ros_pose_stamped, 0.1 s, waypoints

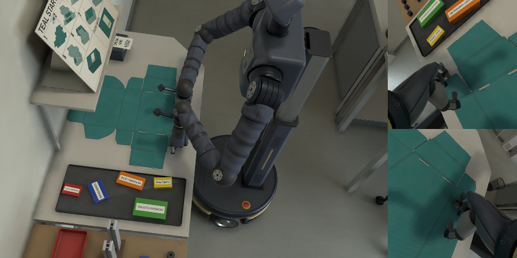R 361 -11 7, 0 30 -96, 2 -96 -30, 23, tips 17 21 106, 16 74 108, 6 43 74, -10 40 66, -21 39 59. L 356 179 34, 1 -41 -91, 2 -91 42, 24, tips 17 -21 106, 16 -78 108, 6 -43 74, -10 -40 66, -22 -40 59. Base. Camera 330 1092 1531, -3 -55 -83, -99 -10 10
right_pose: {position: {x: 0.3610, y: -0.0106, z: 0.0073}, orientation: {x: -0.989, y: -0.007, z: -0.002, w: 0.150}}
right_gripper: {position: 0.0228}
right_thumb: {thumb_x: 0.0167, thumb_y: 0.0209, thumb_z: 0.1061}
right_index: {index_x: 0.0164, index_y: 0.0741, index_z: 0.1076}
right_middle: {middle_x: 0.0061, middle_y: 0.0433, middle_z: 0.0740}
right_ring: {ring_x: -0.0098, ring_y: 0.0402, ring_z: 0.0660}
right_little: {little_x: -0.0209, little_y: 0.0393, little_z: 0.0594}
left_pose: {position: {x: 0.3556, y: 0.1789, z: 0.0339}, orientation: {x: 0.977, y: 0.012, z: 0.005, w: 0.212}}
left_gripper: {position: 0.0245}
left_thumb: {thumb_x: 0.0167, thumb_y: -0.0214, thumb_z: 0.1063}
left_index: {index_x: 0.0162, index_y: -0.0784, index_z: 0.1079}
left_middle: {middle_x: 0.0061, middle_y: -0.0434, middle_z: 0.0743}
left_ring: {ring_x: -0.0095, ring_y: -0.0401, ring_z: 0.0656}
left_little: {little_x: -0.0215, little_y: -0.0395, little_z: 0.0593}
base: {forward: 0.0000, left: 0.0000, turn_left: 0.000}

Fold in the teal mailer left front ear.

right_pose: {position: {x: 0.3601, y: -0.0109, z: 0.0010}, orientation: {x: -0.986, y: -0.008, z: 0.000, w: 0.164}}
right_gripper: {position: 0.0249}
right_thumb: {thumb_x: 0.0166, thumb_y: 0.0207, thumb_z: 0.1061}
right_index: {index_x: 0.0157, index_y: 0.0784, index_z: 0.1104}
right_middle: {middle_x: 0.0061, middle_y: 0.0431, middle_z: 0.0741}
right_ring: {ring_x: -0.0098, ring_y: 0.0406, ring_z: 0.0664}
right_little: {little_x: -0.0215, little_y: 0.0387, little_z: 0.0592}
left_pose: {position: {x: 0.3574, y: 0.1464, z: 0.0596}, orientation: {x: 0.964, y: 0.008, z: 0.001, w: 0.267}}
left_gripper: {position: 0.0213}
left_thumb: {thumb_x: 0.0170, thumb_y: -0.0205, thumb_z: 0.1064}
left_index: {index_x: 0.0172, index_y: -0.0704, index_z: 0.1069}
left_middle: {middle_x: 0.0061, middle_y: -0.0434, middle_z: 0.0746}
left_ring: {ring_x: -0.0099, ring_y: -0.0403, ring_z: 0.0655}
left_little: {little_x: -0.0210, little_y: -0.0398, little_z: 0.0595}
